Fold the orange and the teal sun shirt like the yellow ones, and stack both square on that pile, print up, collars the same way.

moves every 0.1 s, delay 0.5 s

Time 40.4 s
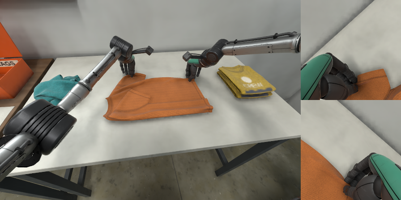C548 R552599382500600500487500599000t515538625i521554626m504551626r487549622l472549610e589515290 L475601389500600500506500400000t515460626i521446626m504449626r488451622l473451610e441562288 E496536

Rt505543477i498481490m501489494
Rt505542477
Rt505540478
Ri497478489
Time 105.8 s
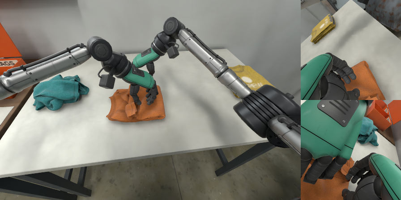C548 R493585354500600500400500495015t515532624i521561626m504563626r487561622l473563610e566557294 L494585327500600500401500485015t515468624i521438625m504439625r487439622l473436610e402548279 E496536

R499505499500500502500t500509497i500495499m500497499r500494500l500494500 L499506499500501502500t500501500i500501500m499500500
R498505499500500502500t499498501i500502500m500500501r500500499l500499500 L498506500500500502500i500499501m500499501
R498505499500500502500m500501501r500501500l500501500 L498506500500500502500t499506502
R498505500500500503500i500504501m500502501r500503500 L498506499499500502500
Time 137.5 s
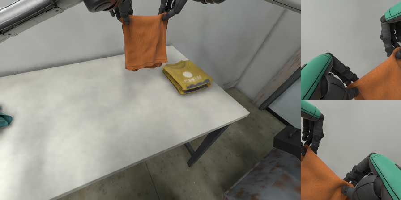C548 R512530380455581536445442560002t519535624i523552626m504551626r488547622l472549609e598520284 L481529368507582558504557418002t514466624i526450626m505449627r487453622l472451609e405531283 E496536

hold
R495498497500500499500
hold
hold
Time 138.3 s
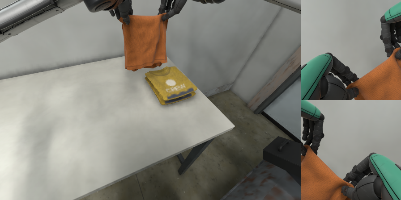C548 R512530380455582536445443560002t519535624i523552626m504551626r488547622l472549609e599520284 L481529368507581558505558418002t514466624i526450626m505449627r487453622l472451609e406531284 E496536

hold
hold
hold
hold
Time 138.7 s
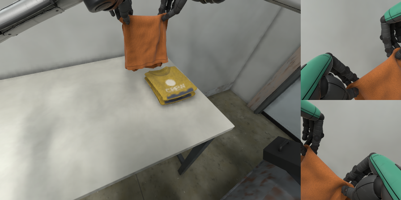C548 R512530380455582536445443561002t519535624i523552626m504551626r488547622l472549609e598520284 L481529368507582558504557418002t514466624i526450626m505449627r487453622l472451609e405531283 E496536

hold
hold
hold
hold
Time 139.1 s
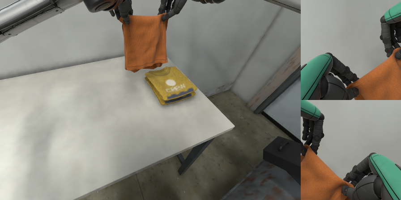C548 R512530380455582536445443561002t519535624i523552626m504551626r488547622l472549609e598520284 L481529368507582558504557418002t514466624i526450626m505449627r487453622l472451609e405531283 E496536

hold
hold
hold
hold
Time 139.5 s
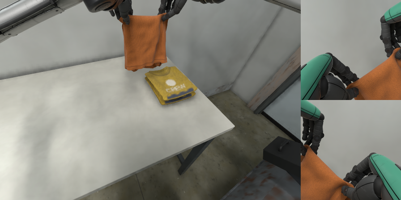C548 R512530380455582536445443561002t519535624i523552626m504551626r488547622l472549609e598520284 L481529368507581558504557418002t514466624i526450626m505449627r487453622l472451609e405531283 E496536

hold
hold
hold
hold
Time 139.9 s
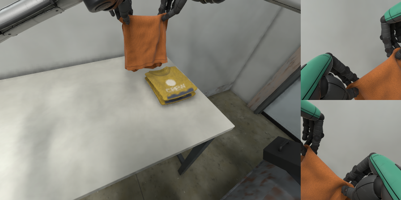C548 R512530380455582536445443561002t519535624i523552626m504551626r488547622l472549609e598520284 L481529368507582558504557418002t514466624i526450626m505449627r487453622l472451609e405531283 E496536

hold
R504501507 L505501507
R509502515 L509502514
R511503519500499500500 L511504518500499500500
R511503520 L511504518
R510502519 L511503517
R510502518 L511502516
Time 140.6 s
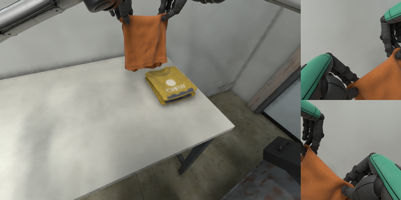C548 R512530380455582536445443561002t519535624i523552626m504551626r488547622l472549609e598520284 L481529368507581558504557418002t514466624i526450626m505448627r487453622l472451609e406531284 E496536

R511502518501499500500 L511502516501499500500
R511502518 L511502516
R511502519 L511503517500499501500
R510502519 L511503517e517495505
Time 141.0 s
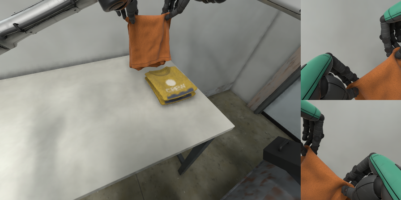C548 R516532388455582535444443560002t519535624i523552626m504551626r488547622l472549609e594524288 L486531376506582557505557418002t514466624i526450626m505448627r487453622l472451609e413531287 E496536

R510503518 L510502516
R510503516501499500500 L510502515
R507506508 L507507507
R504510499500500500500 L504510499
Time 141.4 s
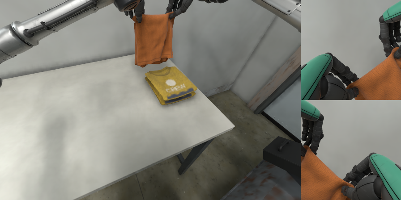C548 R521533396454582535443443559002t519535624i523552626m504551626r488547622l472549609e588527292 L490533383505582557506557418002t514466624i526450626m505448627r487453622l472451609e421531290 E496536

R503511494 L502511494
R503510493 L502510493
R503510492e514503493 L503511491501499500500
R505511490 L504511490
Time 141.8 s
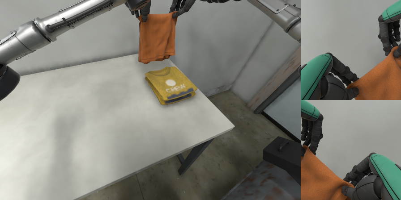C548 R525534404454581535443442558002t519535624i523552626m504551626r488547622l472549609e581528295 L495534390504582557506557418002t514466624i526450626m505448627r487453622l472451609e428531292 E496536

R506510489501500501500 L505510489
R505510489 L505510489
R505509489 L504511489
R505510488500500500500 L504510489
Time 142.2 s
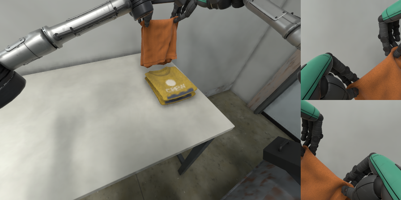C548 R526540402454582535443443559002t519535624i523552626m504551626r488547622l472549609e586531293 L496539388504582558506557418002t514466624i526450626m505448627r487453622l472451609e426534292 E496536

R505510488501501500500 L505510489501500500500e498503499
R505510489 L505510489
R505510489 L505510488501499501500
R505511489 L505511488
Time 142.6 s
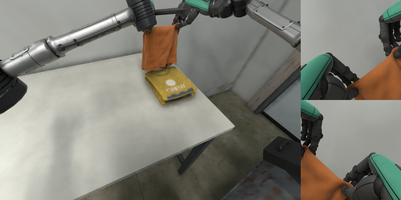C548 R528544397453581536443442558002t519535624i523552626m504551626r488547622l472549609e593533289 L498544383504581558506558419002t514466624i526450626m505448627r487453622l472451609e425536291 E496536

R505510489 L505510489
R505509489501500501500 L505510489
R505510489 L505511489
R505510489 L505510489501500500500
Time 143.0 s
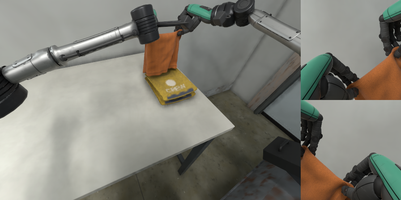C548 R531549392454581537444441558002t519535624i523552626m504551626r488547622l472549609e599536284 L500549379504581559507559419002t514466624i526450626m505448627r487453622l472451609e425539291 E496536

R505510489 L505510489
R505510489 L504510489
R504511489501500500500 L505510489e501503500
R505510489 L505510489501499501500e501502500
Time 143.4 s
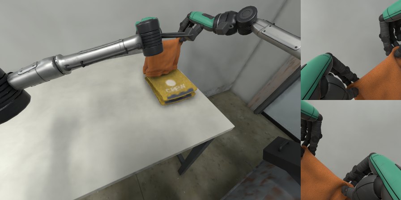C548 R533554388453580538445440558002t519535624i523552626m504551626r488547622l472549609e603538280 L502554374503580559507559420002t514466624i526450626m505448627r487453622l472451609e425541291 E496536

R505510489 L505510489
R505509489500501501500 L505510489
R505510489 L505511489
R505510489 L504511489501500500500
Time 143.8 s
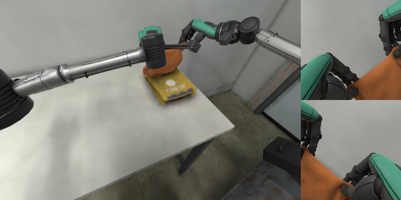C548 R535558383453580538445440558002t519535624i523552626m504551626r488547622l472549609e607540276 L504558369503580560507560420002t514466624i526450626m505448627r487453622l472451609e425544290 E496536

R505510489501500500500 L504510489
R504510490 L504509490
R503506494 L503506493500499500500
hold
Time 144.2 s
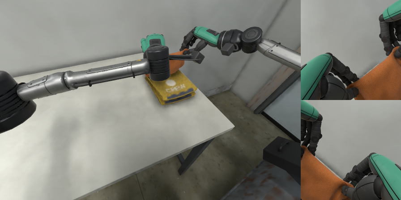C548 R537563378453579539446439558002t519535624i523552626m504551626r488547622l472549609e611542271 L507563365502579561507561421002t514466624i526450626m505448627r487453622l472451609e426546290 E496536

hold
hold
hold
hold
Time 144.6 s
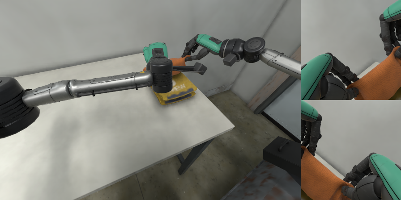C548 R539567374453579540446439558002t519535624i523552626m504551626r488547622l472549609e613543267 L508567360502579562507561421002t514466624i526450626m505448627r487453622l472451609e426548290 E496536

R500499499
R499499499 L500499499
hold
hold
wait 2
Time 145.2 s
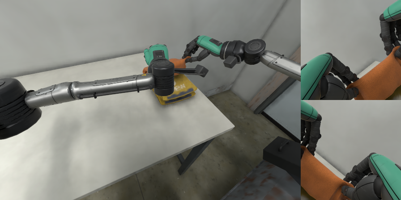C548 R539567374453579540446439557002t519535624i523552626m504551626r488547622l472549609e613543267 L509567360501579562508561421002t514466624i526450626m505448627r487453622l472451609e427548290 E496536

hold
R502504495 L502504495
R504508491e506500491 L504508491501500500500
R506510489501500501500e506501490 L505510489
R505509489 L505510489501499501500
R505509489 L505510489
R505510489501501500500 L504510489
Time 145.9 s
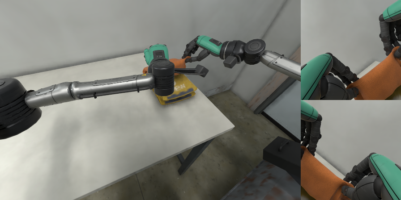C548 R539567374453579540446438557002t519535624i523552626m504551626r488547622l472549609e614543267 L509567360501579562508561421002t514466624i526450626m505448627r487453622l472451609e427549290 E496536

R505510490 L504510489501500500500e503503501
R505510489 L504510489
R505510489501500501500 L505509490501499501500
R505509490 L505510489501499501500
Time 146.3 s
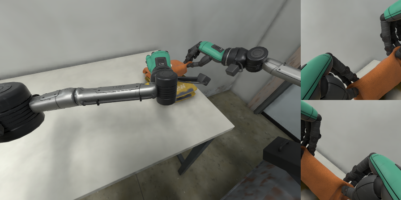C548 R541572369452578541447437557002t519535624i523552626m504551626r488547622l472549609e616544262 L511572355500578563508562422002t514466624i526450626m505448627r487453622l472451609e428552289 E496536

R505510489 L505510489
R505509490500501500500 L504509489
R504508491 L504508490
R503507492e501507492 L503507492501500500500
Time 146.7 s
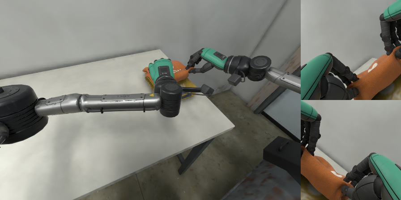C548 R543576364453577542447437557002t519535624i523552626m504551626r488547622l472549609e619546257 L513576351500577563508563423002t514466624i526450626m505448627r487453622l472451609e430553289 E496536

R503506493 L503506493
R503506493 L503506493
R504506493 L503506492
R504506493 L503506492
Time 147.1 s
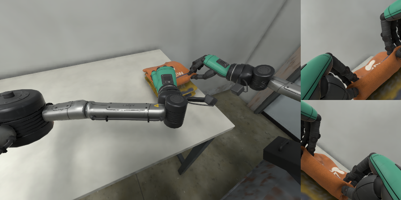C548 R545580360453577543448436557002t519535624i523552626m504551626r488547622l472549609e620547253 L515580346499577564508564423002t514466624i526450626m505448627r487453622l472451609e432556289 E496536

R503506493e501506492 L503506493
R503505493 L503506493
R502504495
hold
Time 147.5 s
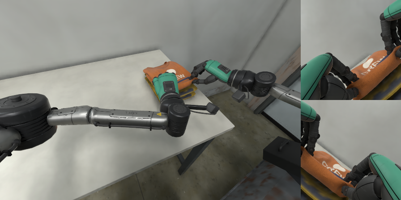C548 R546583357453577543448436557002t519535624i523552626m504551626r488547622l472549609e621549250 L516583343499576565508565424002t514466624i526450626m505448627r487453622l472451609e433558288 E496536

hold
hold
Rt498518493i497488495m500495497r500502500l500502501 L500500499t503481494i494511495m500507496r500498500l499498501
Rt497506497i498500499m500505499r499511501l498510501 Lt502493497i496501498m499497498r499489501l498491502
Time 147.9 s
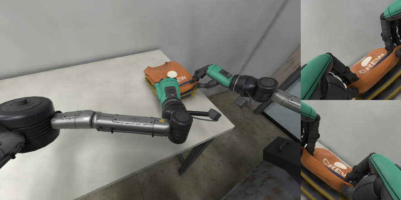C548 R548586354453577543448436557002t519535624i523552626m504551626r488547622l472549609e621551247 L517586340499576565508565424002t514466624i526450626m505448627r487453622l472451609e434559288 E496536

Rt497493500i499514501m500515500r499521501l499521501 Lt501506500i498487500m499485500r499480500l499482501
Rt497487500i499517500m500519500r500521500l500521500 Lt501511500i499483499m500482498r500479500l501480500
Rt498485501i499518500m500515500l501513499 Lt501513501i498483499m500483499
R500499499t499491500i499509498l501507499 Lm500492499
Rt500497500i500503499m500502500r500502500l501503499 Lt500503500i499496500l501496499
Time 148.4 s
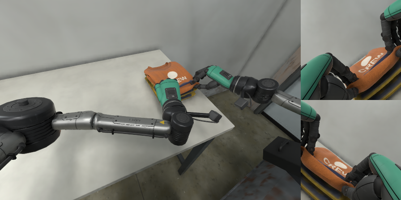C548 R548586354453577543448436557003t518535624i522553626m504553626r487550622l472551610e621551247 L517586340499576565508565424003t514466624i522448626m504447627r487450622l471448610e434559288 E496536

Ri500499499 Lm500501500
Rt500501500
Li501500500
hold
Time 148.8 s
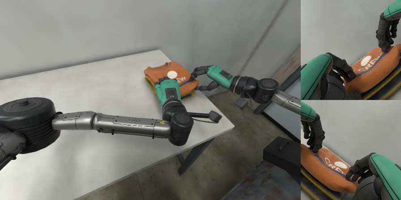C548 R548586354453577543448436557034t515522624i521572626m504571626r487571622l472571609e621550247 L517586340499576565508565424034t515478624i521429625m504428625r487429622l472429610e434559288 E496536

R500499500 L500499499
Re499506498
hold
R500500499 L500499499
hold
R500499499 L500499499
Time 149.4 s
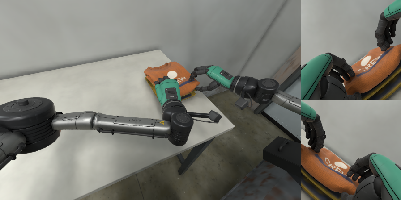C548 R548586354453577543448436557034t515523624i521571625m504571626r487571622l472573609e621550247 L517586340499576565508565424034t515478624i521429625m504429625r487429622l473426609e434559288 E496536

R500499499
L501499499
hold
hold
